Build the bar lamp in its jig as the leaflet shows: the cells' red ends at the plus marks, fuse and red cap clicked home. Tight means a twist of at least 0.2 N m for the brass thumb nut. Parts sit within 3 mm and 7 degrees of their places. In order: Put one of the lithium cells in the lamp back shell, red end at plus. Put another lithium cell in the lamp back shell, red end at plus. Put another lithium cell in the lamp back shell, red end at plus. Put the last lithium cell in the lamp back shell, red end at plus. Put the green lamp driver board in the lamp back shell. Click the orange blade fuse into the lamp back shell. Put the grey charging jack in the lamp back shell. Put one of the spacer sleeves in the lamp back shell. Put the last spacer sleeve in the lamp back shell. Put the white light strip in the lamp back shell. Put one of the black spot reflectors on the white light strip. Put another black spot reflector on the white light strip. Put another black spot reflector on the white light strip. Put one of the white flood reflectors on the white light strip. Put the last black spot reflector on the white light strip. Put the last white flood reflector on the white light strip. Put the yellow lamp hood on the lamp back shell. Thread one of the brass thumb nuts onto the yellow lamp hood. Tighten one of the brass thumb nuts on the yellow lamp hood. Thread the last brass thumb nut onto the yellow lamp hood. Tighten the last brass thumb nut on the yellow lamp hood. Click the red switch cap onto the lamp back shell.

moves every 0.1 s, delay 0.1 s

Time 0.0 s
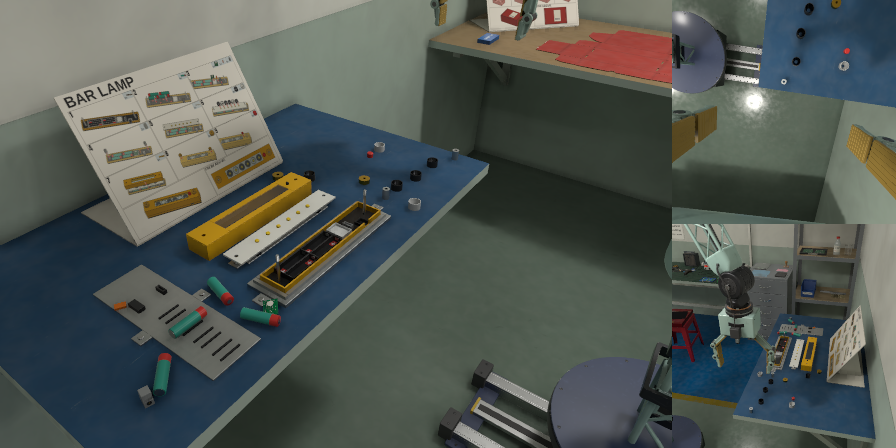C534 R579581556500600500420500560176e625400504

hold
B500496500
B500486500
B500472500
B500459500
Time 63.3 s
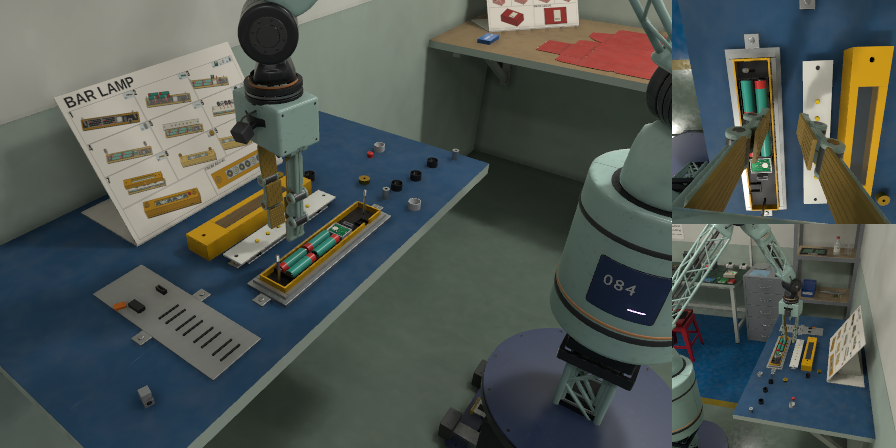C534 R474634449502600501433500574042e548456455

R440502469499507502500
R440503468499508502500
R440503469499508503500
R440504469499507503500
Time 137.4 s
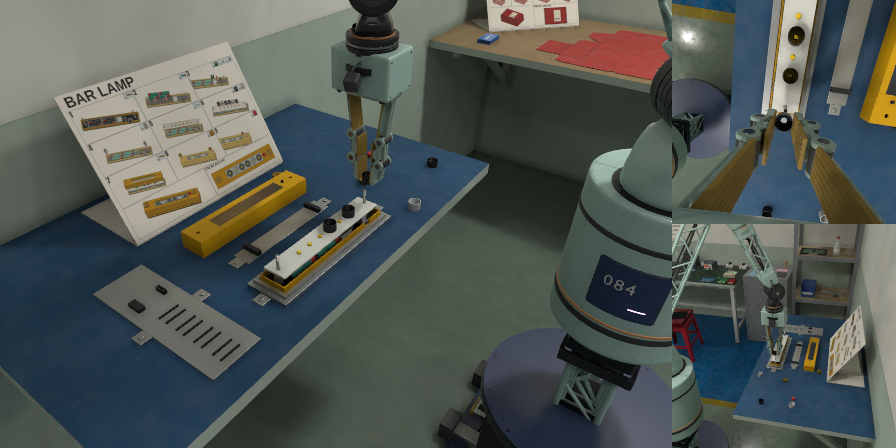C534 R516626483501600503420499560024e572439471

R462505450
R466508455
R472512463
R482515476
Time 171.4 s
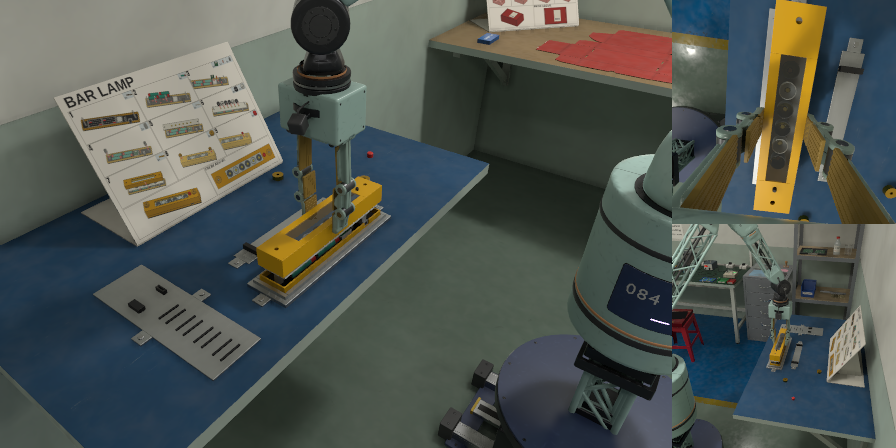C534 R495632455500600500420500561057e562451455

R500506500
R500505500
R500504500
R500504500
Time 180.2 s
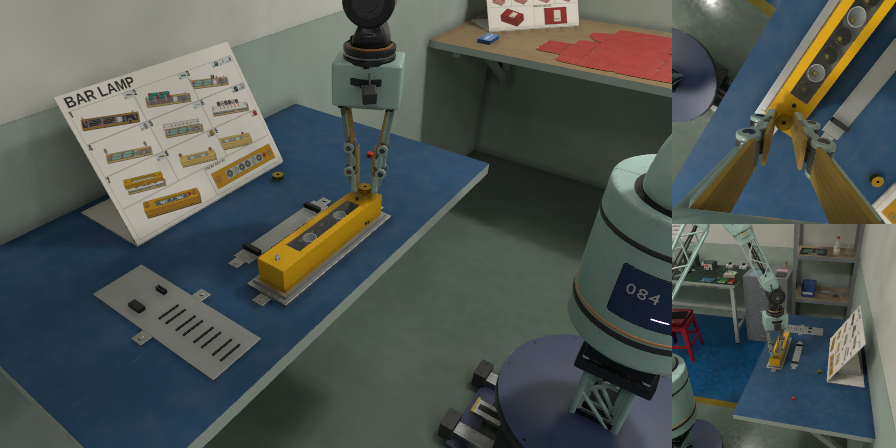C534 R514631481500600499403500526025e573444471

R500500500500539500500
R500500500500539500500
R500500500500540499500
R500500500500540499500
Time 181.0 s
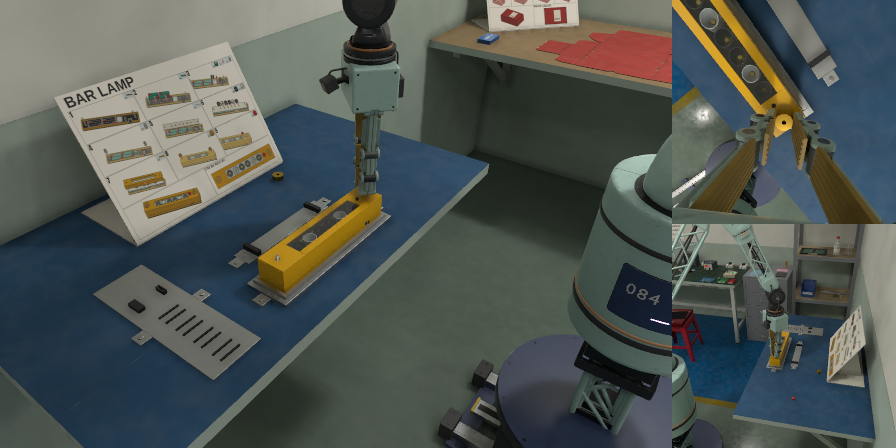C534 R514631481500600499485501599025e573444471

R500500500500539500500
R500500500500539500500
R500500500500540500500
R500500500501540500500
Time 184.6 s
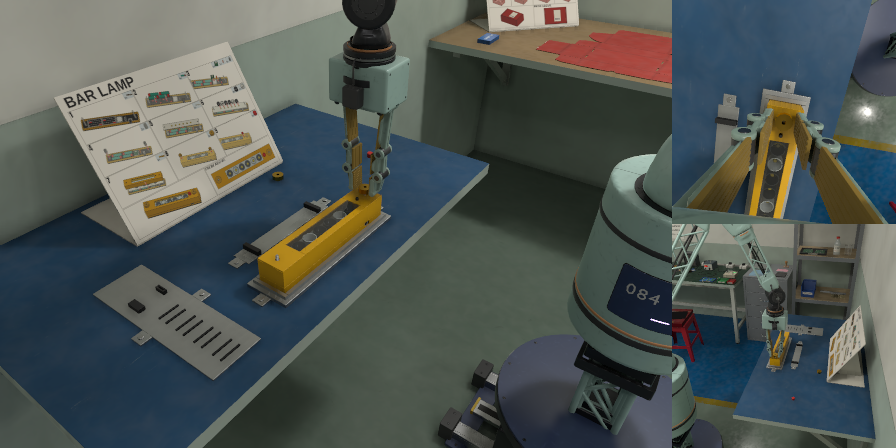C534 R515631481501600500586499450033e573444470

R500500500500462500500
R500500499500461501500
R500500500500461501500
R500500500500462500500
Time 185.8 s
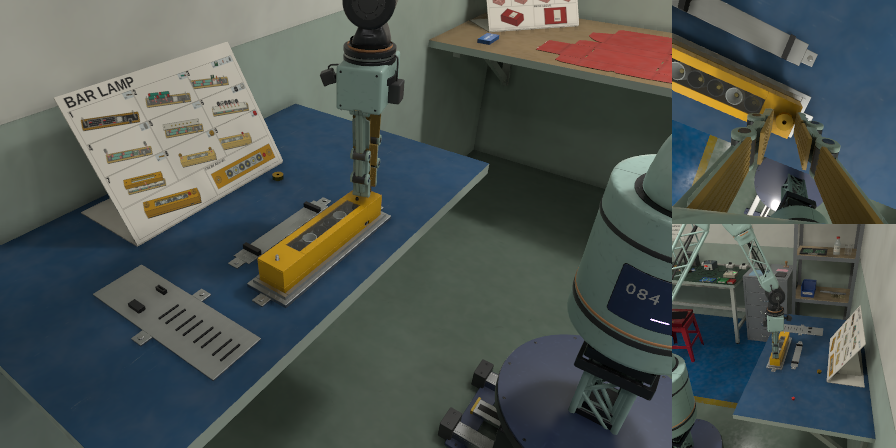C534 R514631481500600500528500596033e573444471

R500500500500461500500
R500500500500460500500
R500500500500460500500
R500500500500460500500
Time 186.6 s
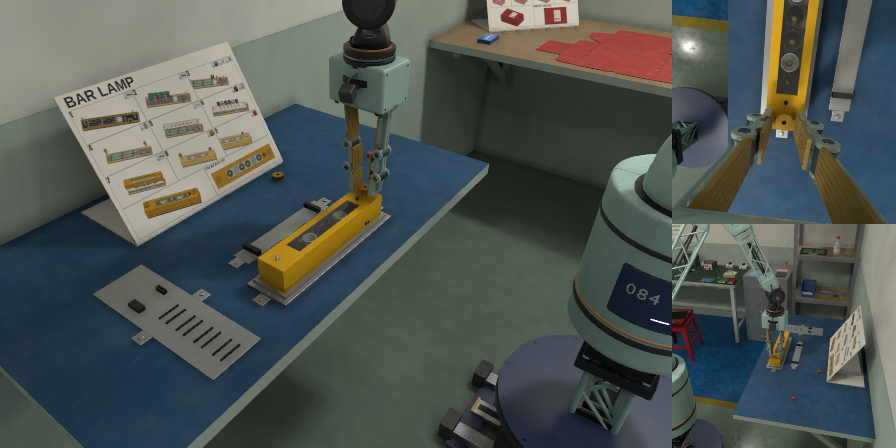C534 R514631481500600500423500564033e573444470

R500500500499460500500
R500500500500461500500
R500500500500461500500
R500500500500461500500
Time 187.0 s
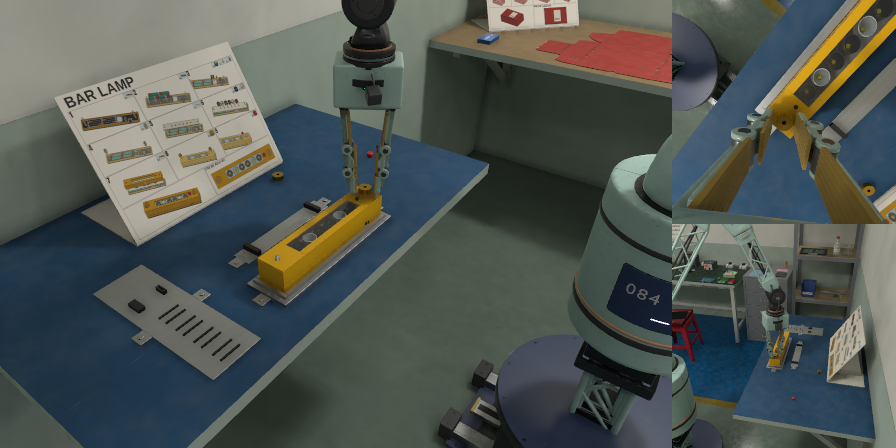C534 R515631481501600500400501500033e573444471

R500500500500465501500
R500500500500480501500
hold
hold
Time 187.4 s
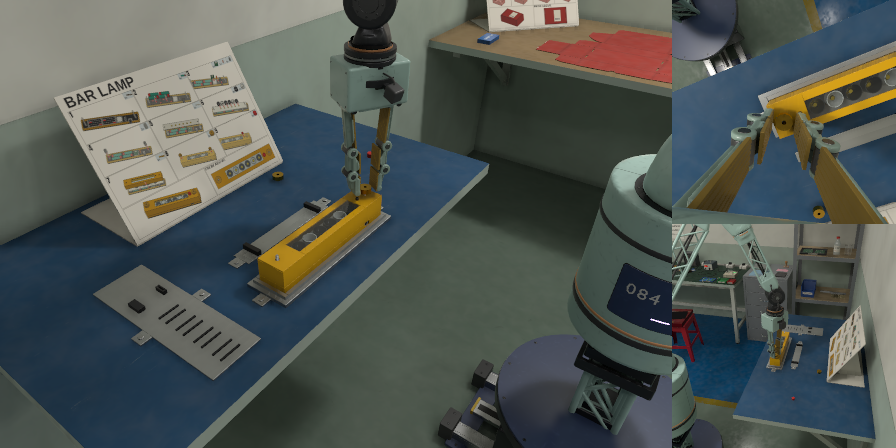C534 R515631481500600500408500460033e573444470

hold
R500500500500500500467
hold
hold
hold
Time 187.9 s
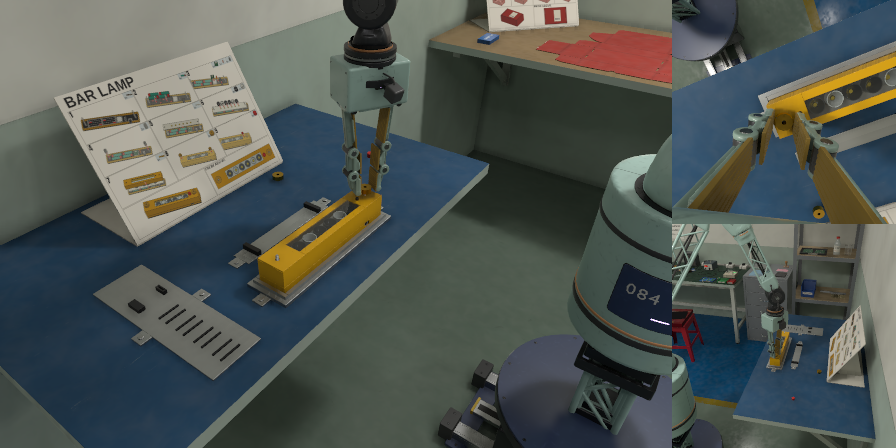C534 R515631481500600500408500460025e573444471

R500500500500504499500
R500500500500518499500
R500500500500533500500
R500500500500538500500
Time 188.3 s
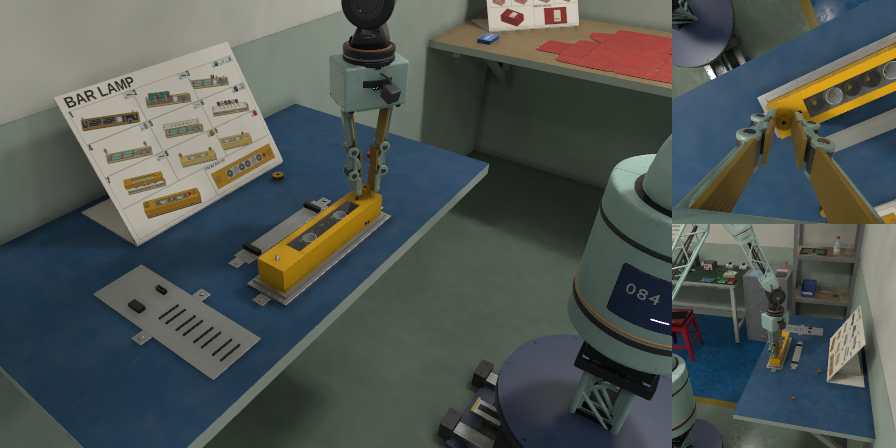C534 R514631481501600500406501466024e573444471

R500500500500539500500
R500500500500539500500
R500500500500539500500
R500500500500539499500
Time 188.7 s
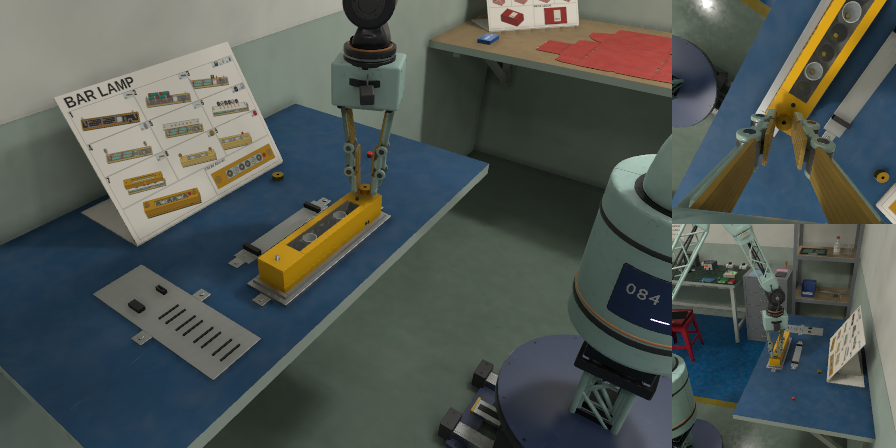C534 R515631481500600499405500531024e573444471

R500500500500539500500
R500500500500538500500
R500500500500539500500
R500500500500539499500
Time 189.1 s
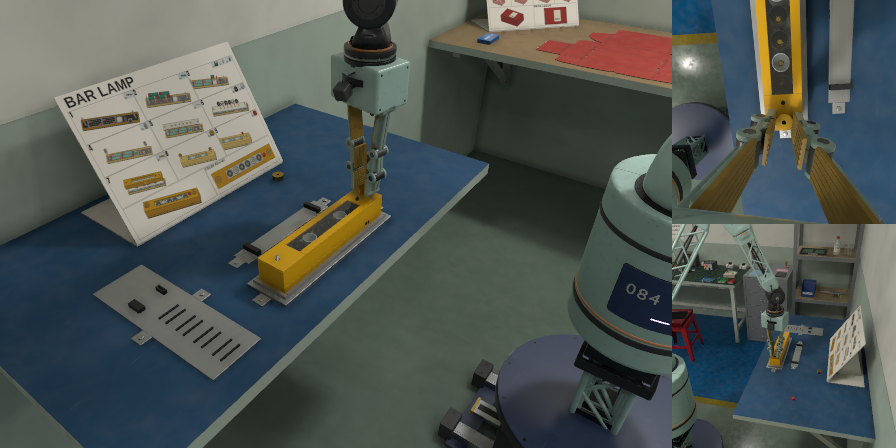C534 R515631481500600499439501579024e573444471

R500500500500539499500
R500500500500539500500
R500500500500539500500
R500500500500539500500
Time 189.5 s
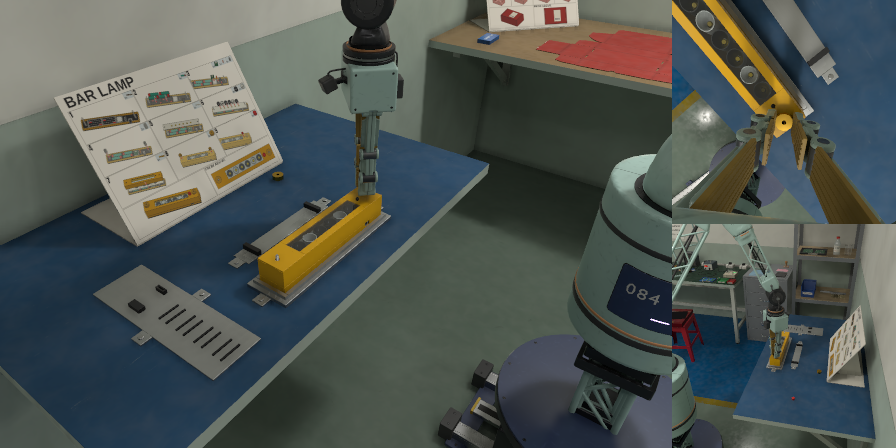C534 R515631481501600499496501600024e573444471

R500500500500538499500
R500500500500538500500
R500500500501539500500
R500500500501539500500
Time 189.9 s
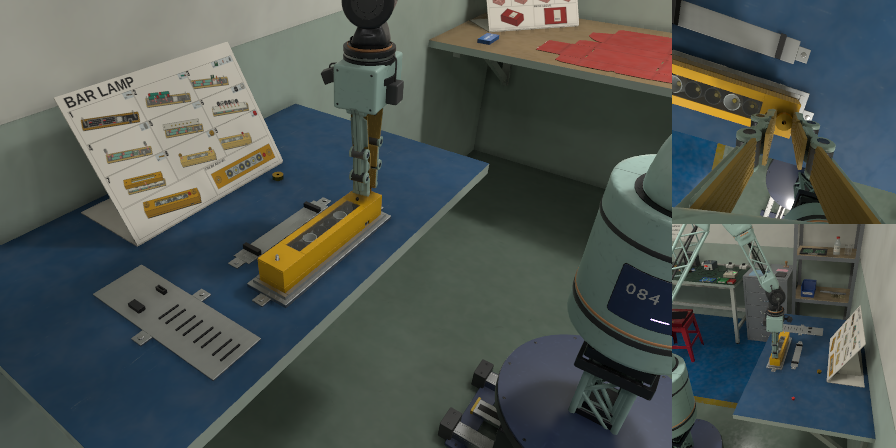C534 R515631481501600499546501589024e573444471

R500500500500539499500
R500500500500539500500
R500500500500539500500
R500500500500539500500
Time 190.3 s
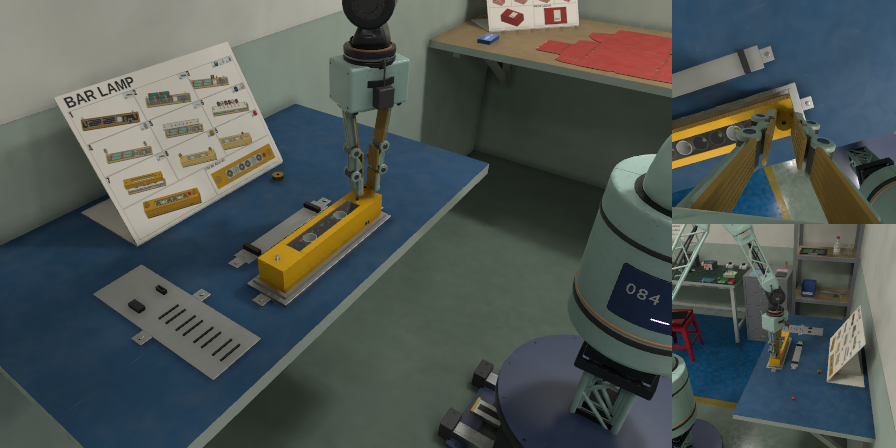C534 R515631481500600499589500546024e573444471

R500500500500539500500
R500500500500539500500
R500500500500538500500
R500500500500539500500
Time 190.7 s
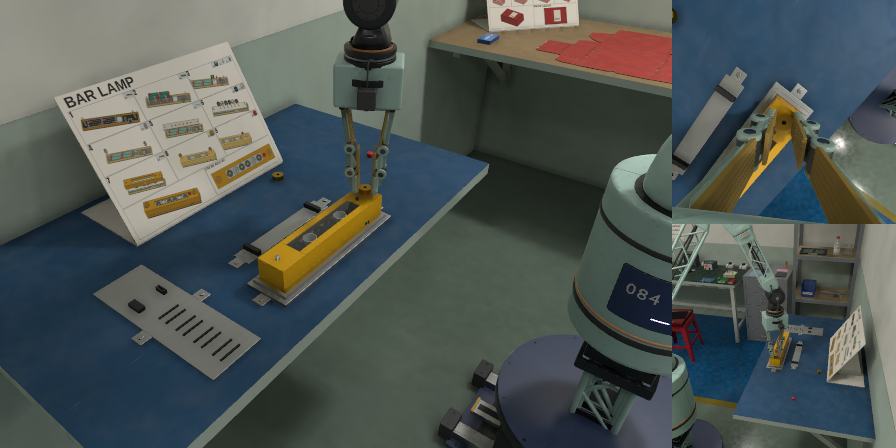C534 R515631481500600500598500480024e573444471

R500500500500539500500
R500500500500538500500
R500500500500539500500
R500500500500539500500
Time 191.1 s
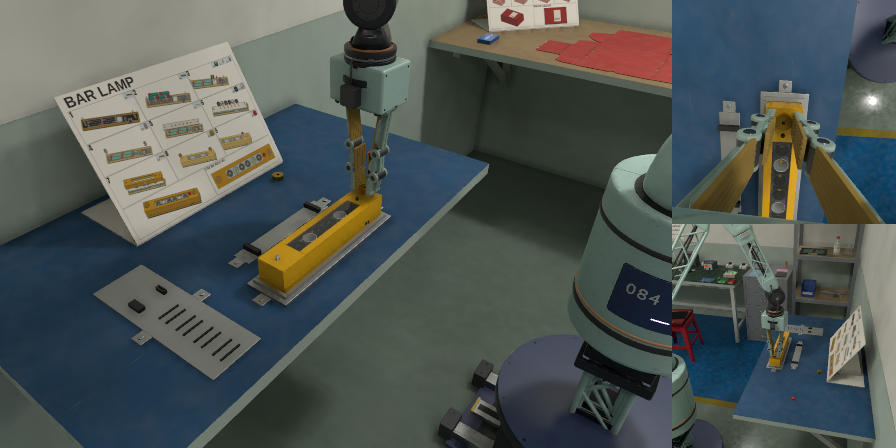C534 R515631481500600500569500428024e573444471

R500500500500539500500
R500500500500539500500
R500500500500532500500
R500500500500517500500
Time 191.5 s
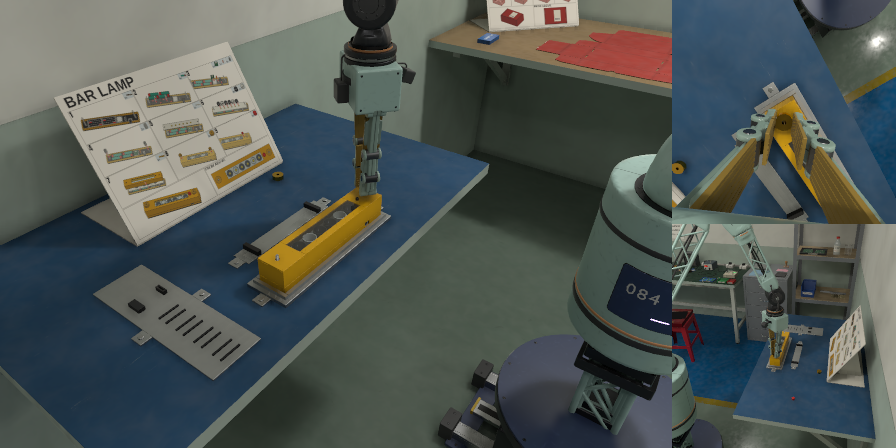C534 R515631481500600500523500403024e573444471

hold
hold
R500500500500500500510
R500500500500500500509
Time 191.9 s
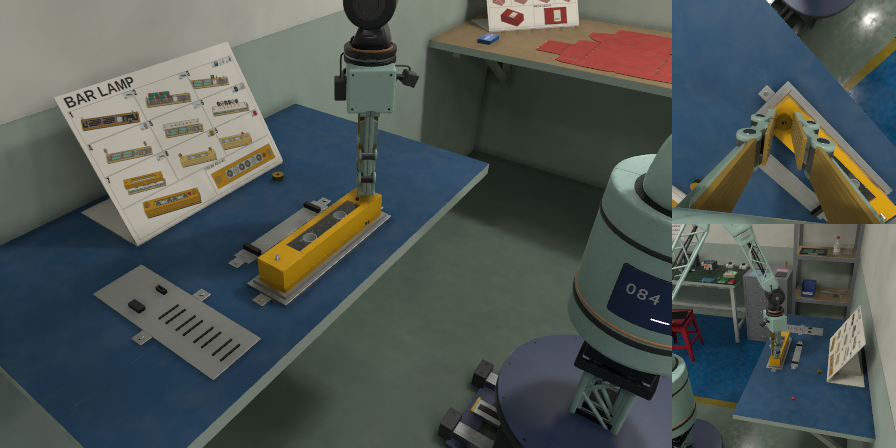C534 R515631481500600500501500400024e573444471

hold
hold
R500500500500499500500
R500500500500486500500
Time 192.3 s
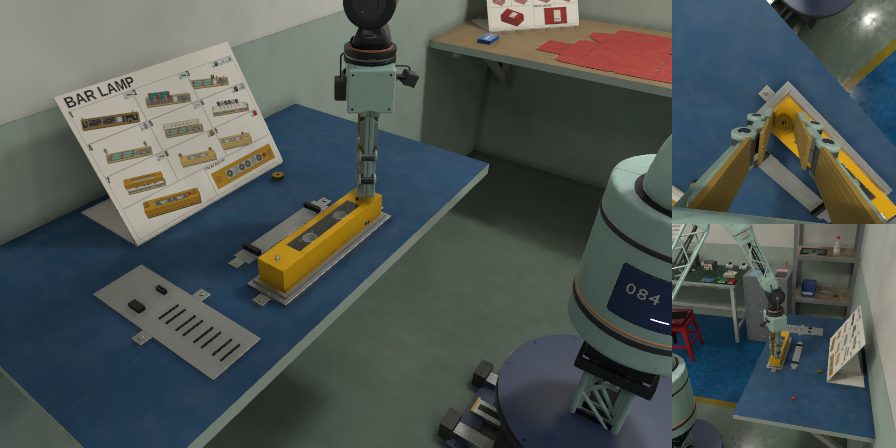C534 R515631481500600500501500400033e573444471

R500500500500470500500
R500500500500463500500
R500500500500461500500
R500500500500461500500
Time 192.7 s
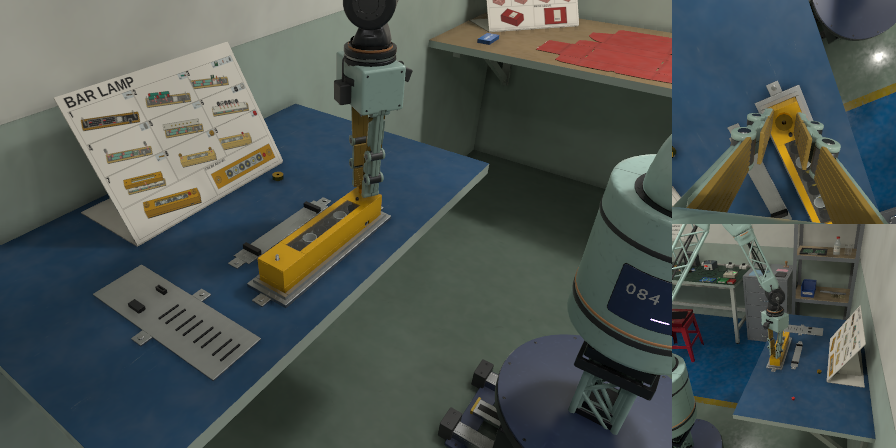C534 R515631481500600500544500410033e573444471

R500500500500461500500
R500500500500461500500
R500500500499462500500
R500500500499462500500
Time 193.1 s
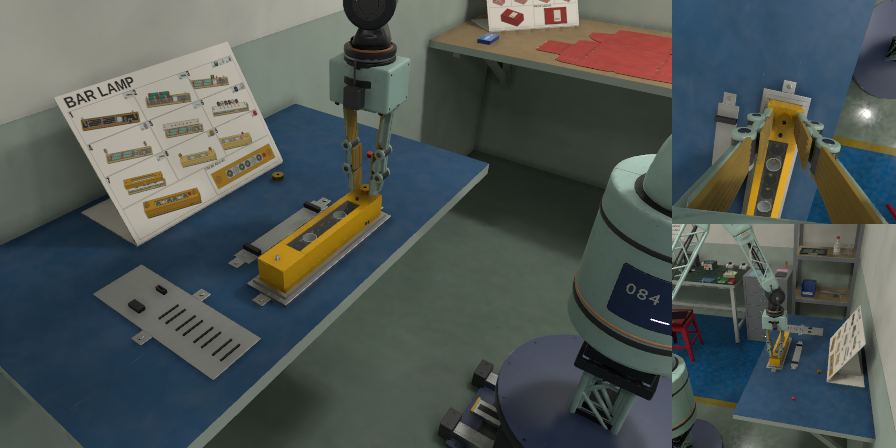C534 R515631481500600500588500452033e573444471

R500500500500461500500
R500500500500461500500
R500500500500461500500
R500500500500461500500
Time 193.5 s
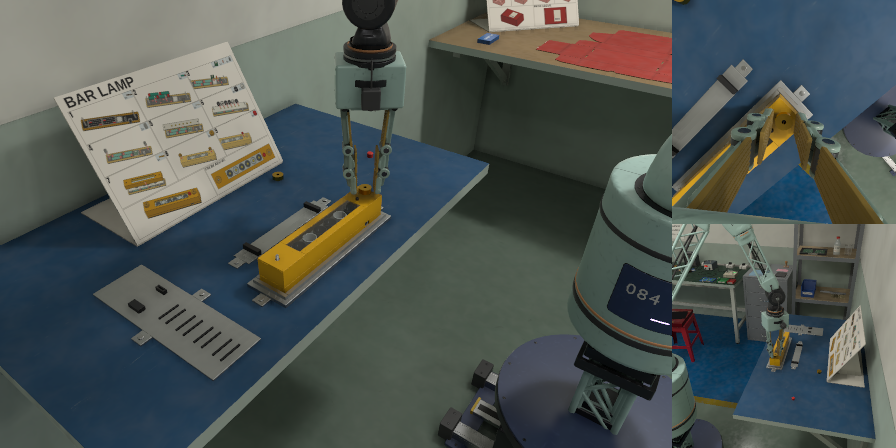C534 R515631481500600499600500510033e573444471

R500500500500462500500
R500500500500461500500
R500500500500461500500
R500500500500462500500
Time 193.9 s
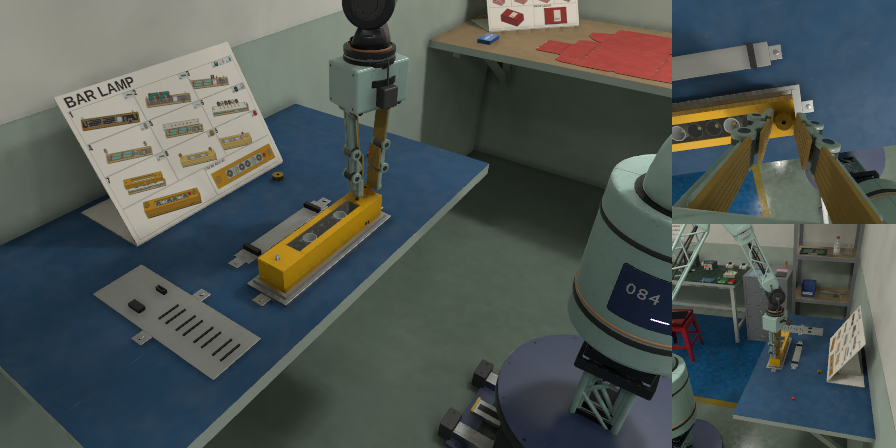C534 R515631481501600500576500565033e573444471

R500500500499462500500
R500500500499461500500
R500500500500461500500
R499500500500461501500
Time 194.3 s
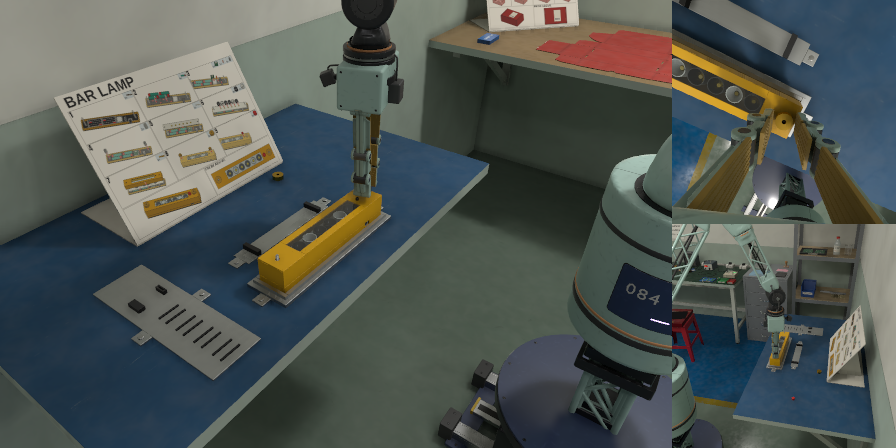C534 R515631481501600499533501594033e573445471

R499500500500461501500
R500500500500460500500
R501500500500460500500
R500500500500460500500
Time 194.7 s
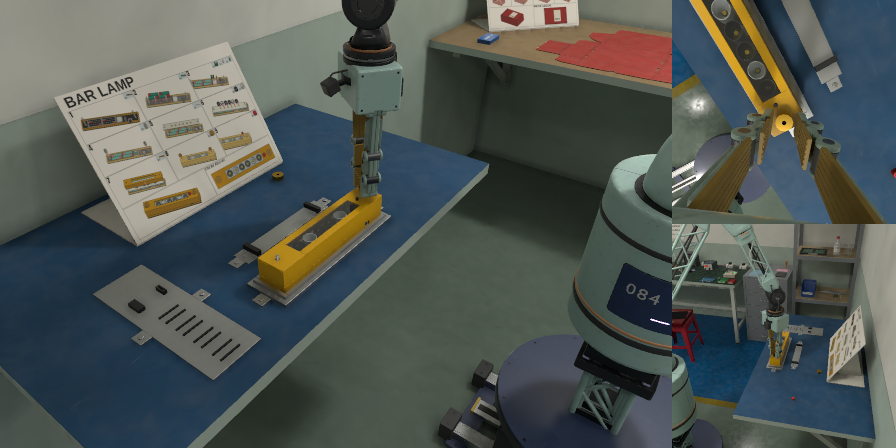C534 R514631481500600500473501596033e573444471

R500500500500460500500
R500500500500460500500
R500500500500461500500
R500500500500462500500
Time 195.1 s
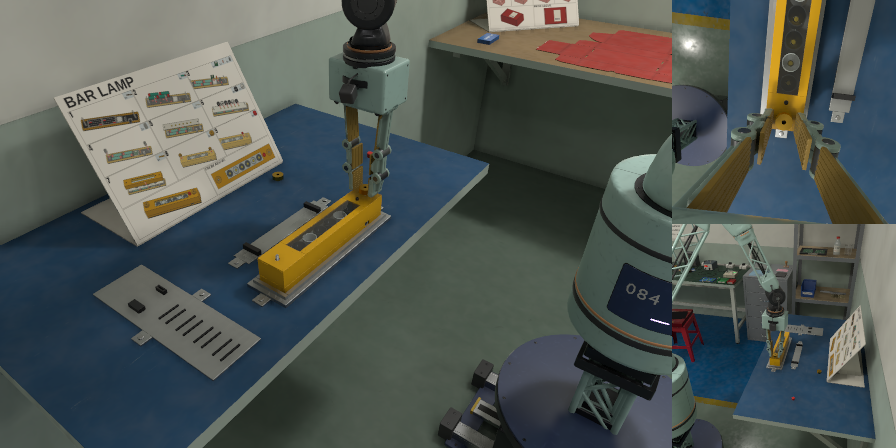C534 R515631481501600500417501556033e573444471

R500500500500462500500
R500500500499461500500
R500500500499461500500
R500500500500461500500
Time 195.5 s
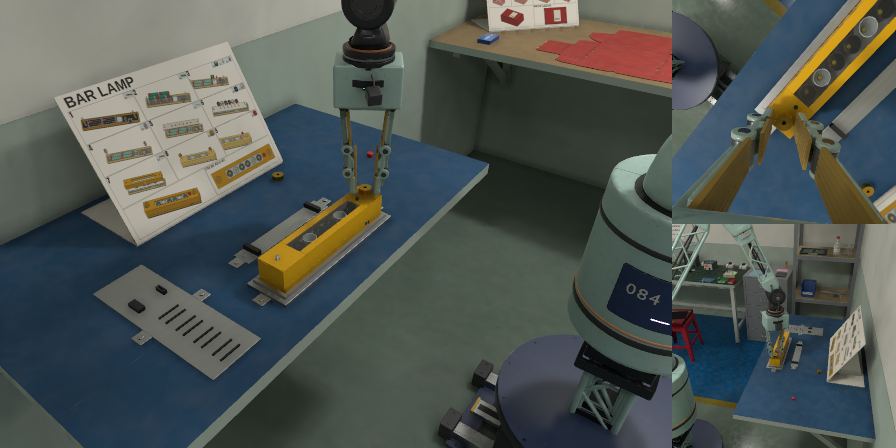C534 R515631481501600500400501507033e573445471

R500500500500461501500
R500500500500462501500
R500500500500462500500
R500500499500472500500
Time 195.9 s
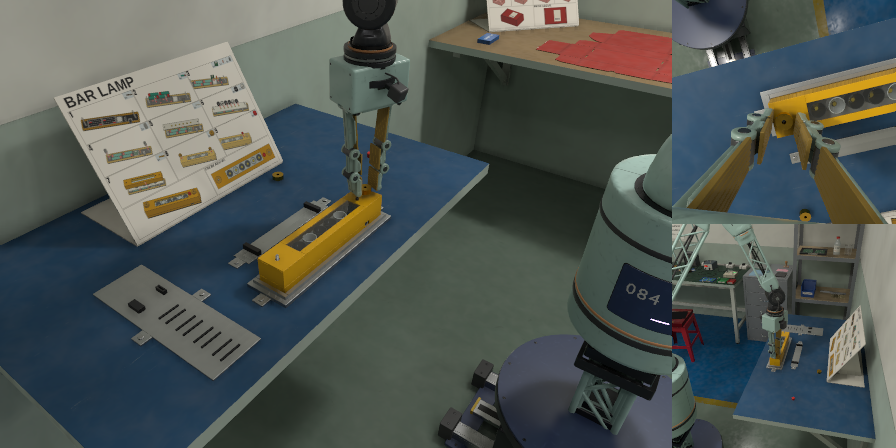C534 R515631481500600500418500443033e573444471

R500500500500488500500
hold
hold
R500500500500501500467
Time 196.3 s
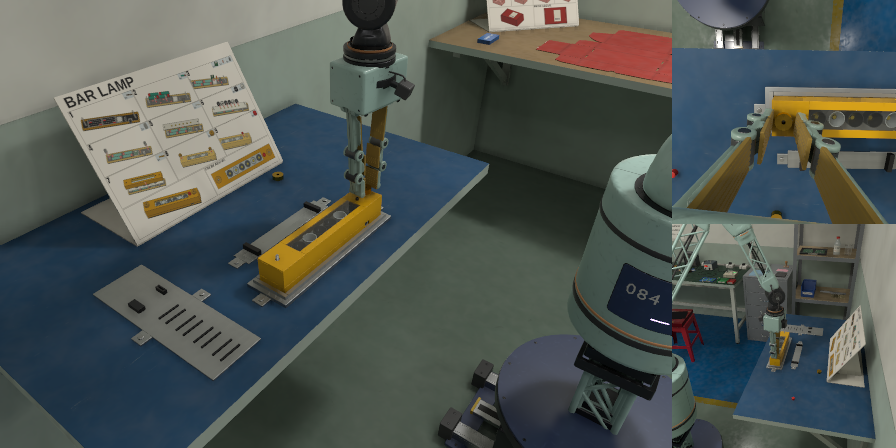C534 R514631481500600500430500428033e573444470

hold
hold
hold
hold
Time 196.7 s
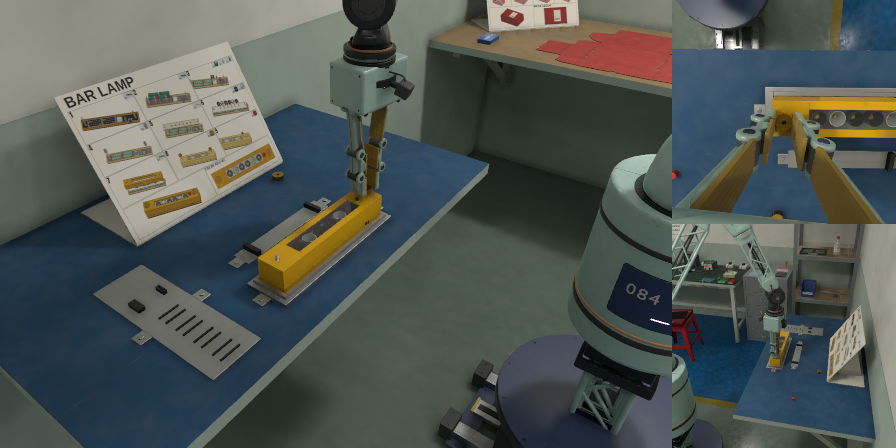C534 R514631481500600500430500429024e573444470

hold
R500500500500504500500
R500500500500518500500
R500500500500532500500
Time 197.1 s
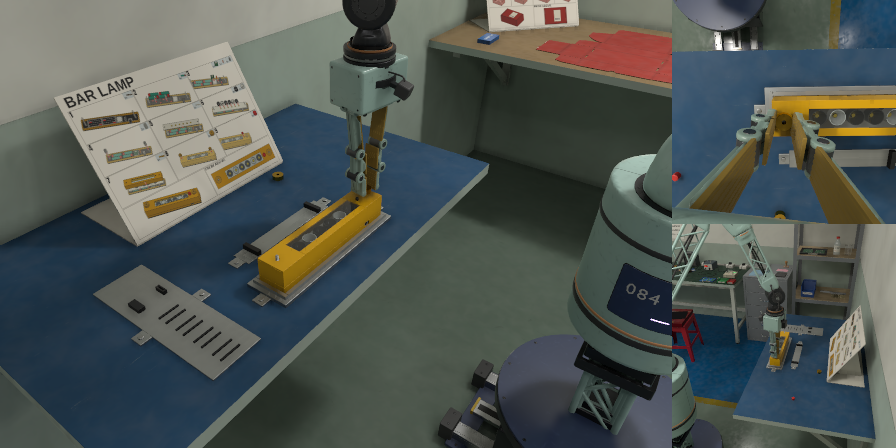C534 R514631481500600500425500433023e573444470

R500500500500538500500
R500500500500539500500
R500500500500539500500
R500500500500539499500
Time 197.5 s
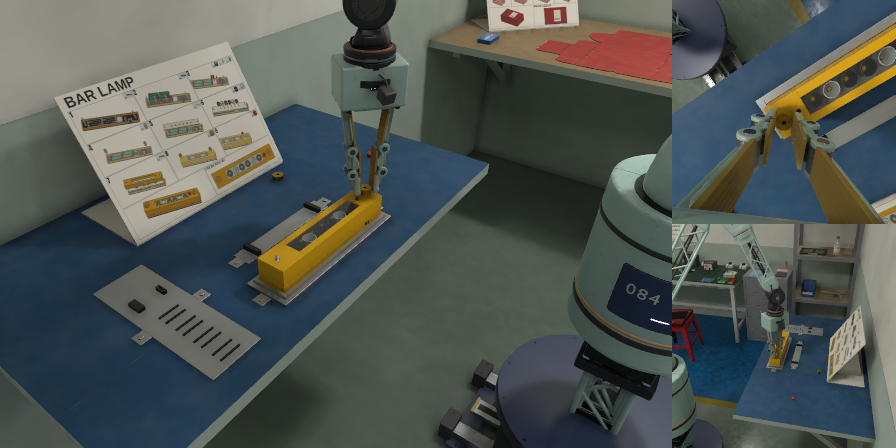C534 R514631481500600500401500485023e573444471

R500500500500540499500
R500500500500541500500
R500500500500540500500
R500500500500540500500
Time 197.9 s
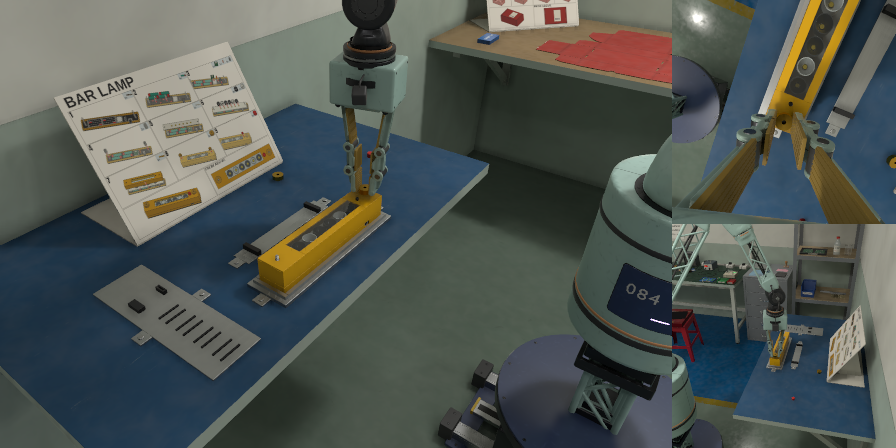C534 R514631481500600500411501546023e573444471

R500500500500540500500
R500500500500540500500
R500500500500540499500
R500500500500540499500
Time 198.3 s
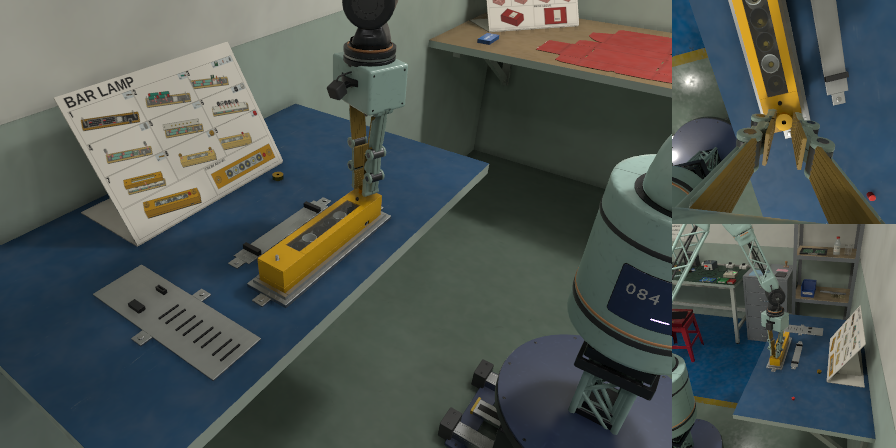C534 R514631481500600499448501585023e573444471

R500500500500539500500
R500500500500538500500
R500500500500538500500
R500500500500539499500
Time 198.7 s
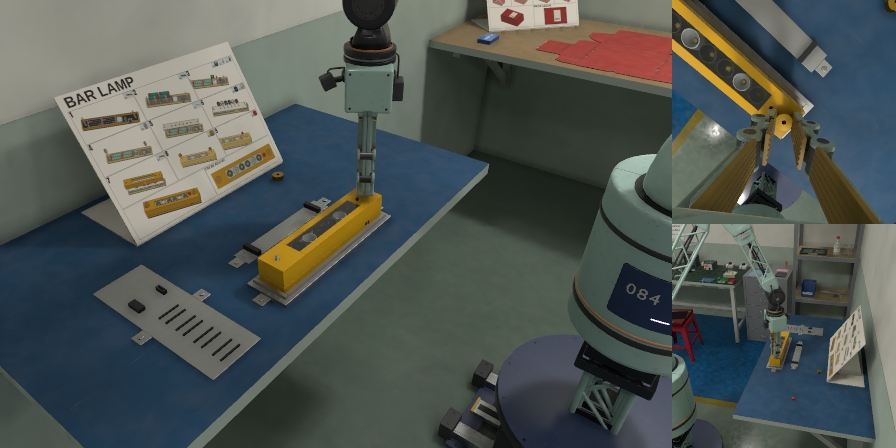C534 R514631481500600499514501599023e573444471

R500500500500539499500
R500500500501539500500
R500500500501539500500
R500500500500538500500
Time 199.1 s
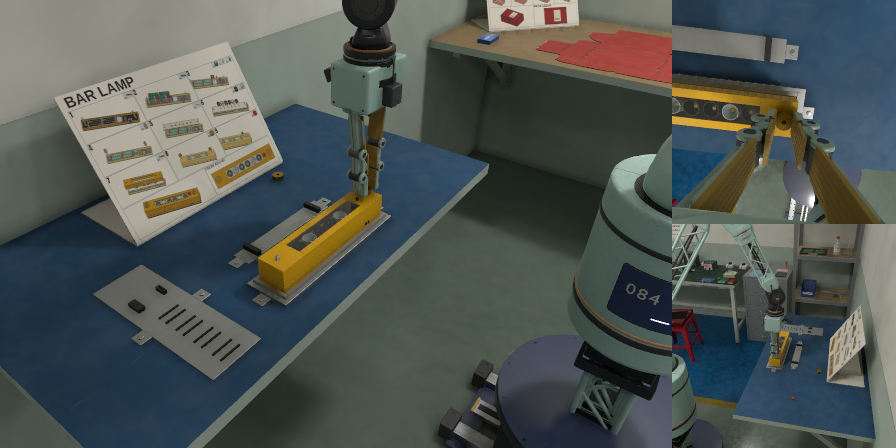C534 R515631481500600500568500573023e573444471

R500500500500538500500
R500500500500539500500
R500500500500539500500
R500500500500539499500
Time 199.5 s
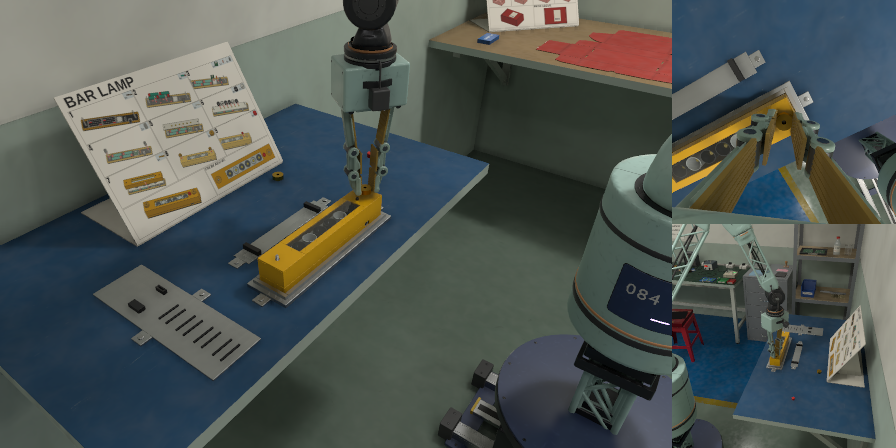C534 R515631481500600500598500522023e573444471

R500500500500539500500
R500500500500538500500
R500500500500538500500
R500500500500539500500
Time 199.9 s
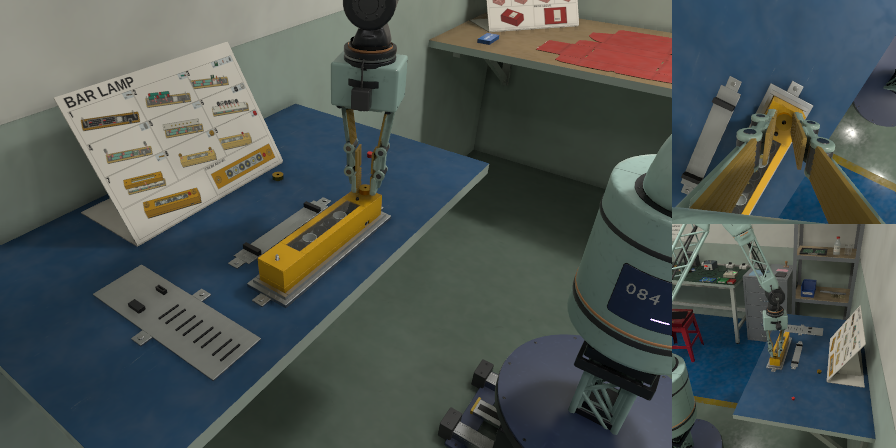C534 R515631481500600500595500470023e573444471

R500500500500539500500
R500500500500538500500
R500500500500538500500
R500500500500539499500
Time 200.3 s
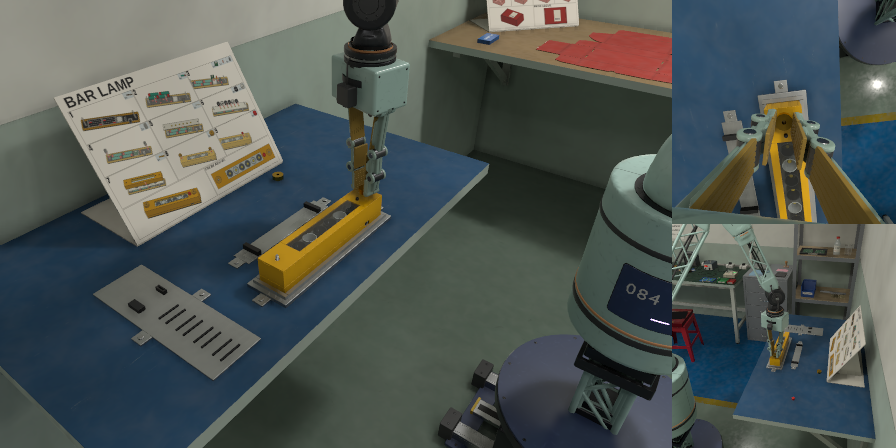C534 R515631481500600500555500417023e573444471

R500500500500539499500
R500500500500536500500
R500500500500522501500
R500500500500507500500
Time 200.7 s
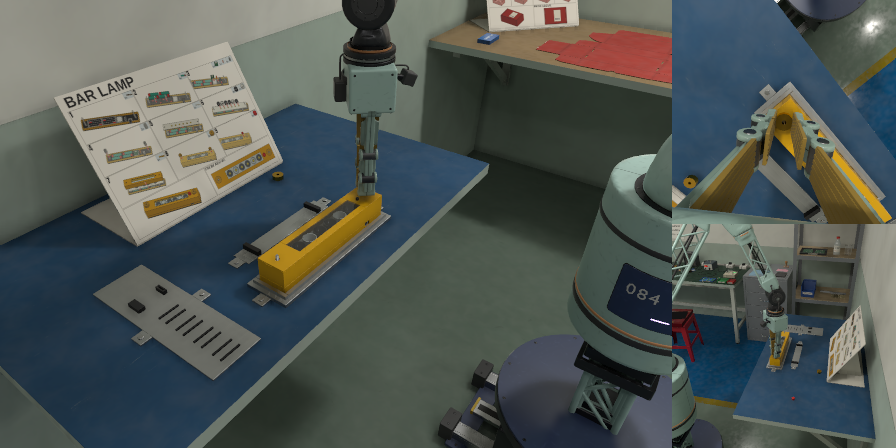C534 R515631481501600500507500400023e573445471

hold
hold
R500500500500500500510
hold
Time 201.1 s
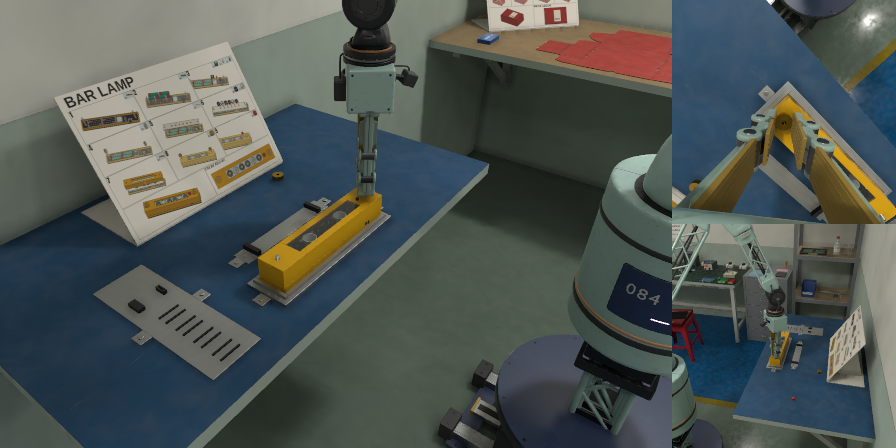C534 R515631481501600500501500400023e573445471

hold
hold
R500500500500491500500
R500500500500475500500
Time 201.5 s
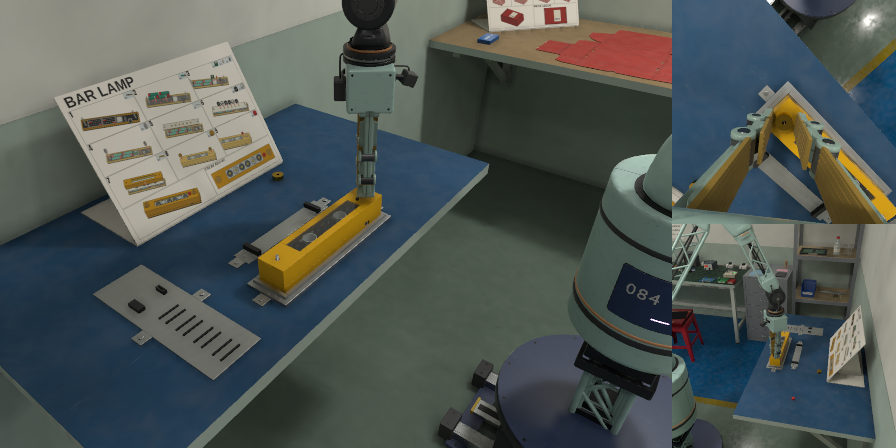C534 R515631481501600500503500400033e573445471

R500500500500464500500
R500500500500461500500
R500500500500461501500
R500500500500461501500
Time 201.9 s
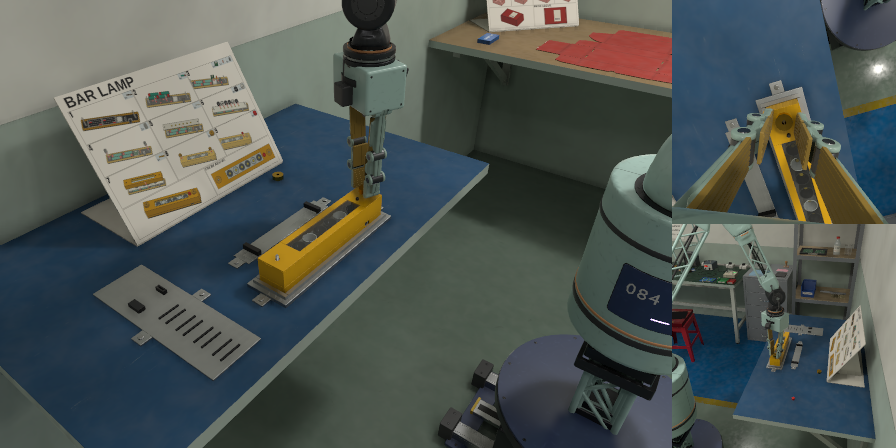C534 R514631481500600500554500416033e573445471

R500500500500461500500
R500500499500462500500
R500500500499462500500
R500500500500461500500
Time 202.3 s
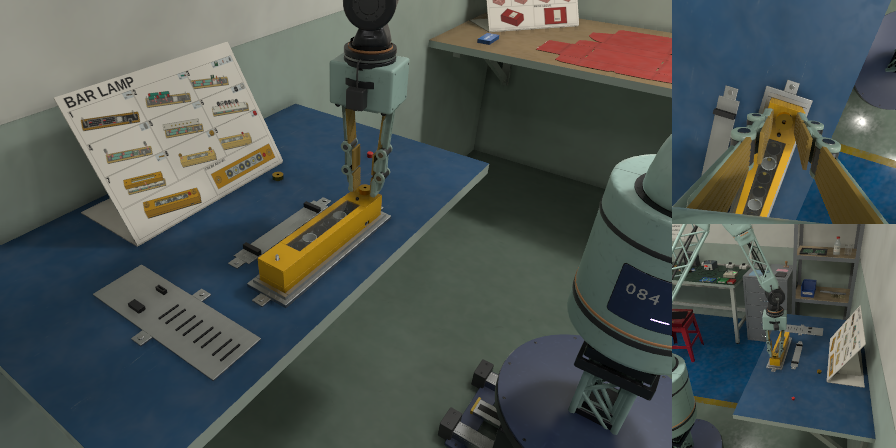C534 R515631481500600500592500461033e573444471

R500500500500461500500
R500500499500461500500
R500500501500462500500
R500500500500462500500
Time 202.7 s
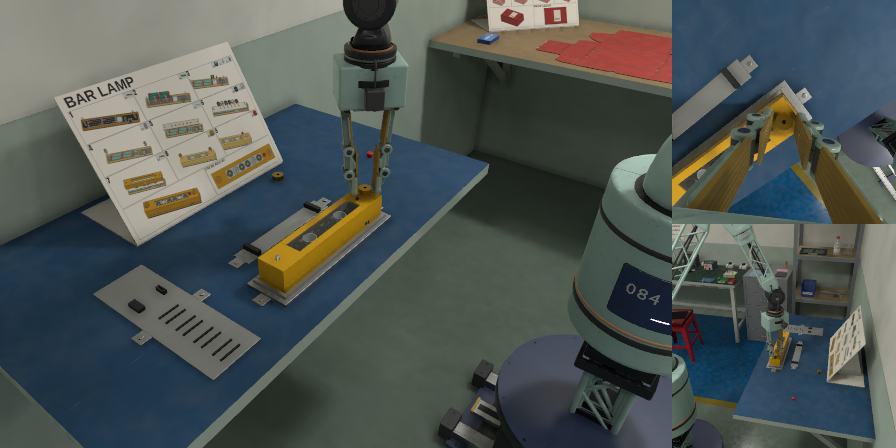C534 R514631481500600500598500521033e573444471

R500500500500461500500
R500500500500461500500
R500500500500462500500
R500500500500462500500
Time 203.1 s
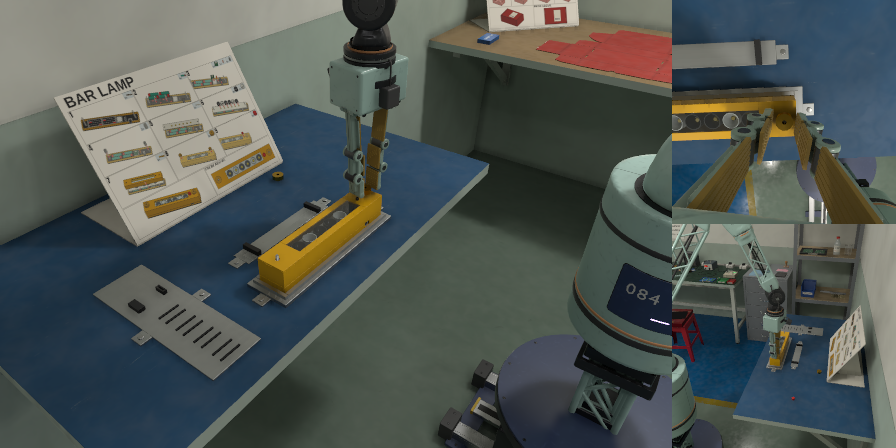C534 R514631481500600500569500573033e573444471

R500500500500461500500
R500500500500461500500
R500500500500461500500
R500500500500461500500
